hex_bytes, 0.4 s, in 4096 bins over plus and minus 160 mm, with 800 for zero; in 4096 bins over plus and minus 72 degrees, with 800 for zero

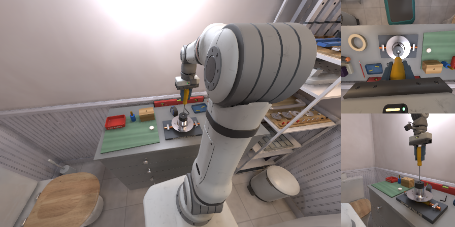R 81 388 514, 0 100 0, -97 0 -23, 27. Base. Camera 664, 0 70 71, 100 0 0

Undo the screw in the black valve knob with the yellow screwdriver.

80980C8A1800800800FFA800800800
